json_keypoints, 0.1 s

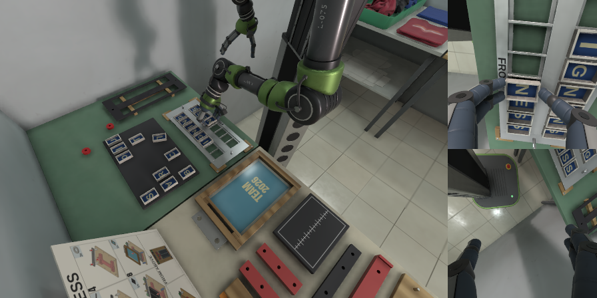R 80 -221 1037, 22 0 -98, 98 0 22, 126, tips 0 -75 146, 12 74 147, -12 74 147. L 249 20 880, 1 -12 -99, 87 50 -6, 49, tips 0 33 145, 12 -33 146, -12 -33 146. Base. Camera 336 647 1534, -14 -57 -81, -98 19 4
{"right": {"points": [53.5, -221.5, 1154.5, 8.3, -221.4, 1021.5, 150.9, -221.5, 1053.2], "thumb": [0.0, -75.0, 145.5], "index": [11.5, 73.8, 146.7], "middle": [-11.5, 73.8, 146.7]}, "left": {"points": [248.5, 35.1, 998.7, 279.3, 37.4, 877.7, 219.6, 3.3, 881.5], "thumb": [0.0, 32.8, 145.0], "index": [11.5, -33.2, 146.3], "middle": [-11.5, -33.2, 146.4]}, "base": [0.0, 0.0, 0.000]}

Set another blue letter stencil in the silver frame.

{"right": {"points": [53.6, -221.6, 1154.5, 8.4, -221.5, 1021.4, 151.0, -221.6, 1053.2], "thumb": [0.0, -74.8, 145.6], "index": [11.5, 73.6, 146.8], "middle": [-11.5, 73.6, 146.8]}, "left": {"points": [250.3, 39.1, 996.6, 274.7, 37.7, 876.1, 227.7, 10.8, 879.0], "thumb": [0.0, 20.7, 142.7], "index": [11.5, -22.3, 144.4], "middle": [-11.5, -22.8, 144.6]}, "base": [0.0, 0.1, 0.000]}
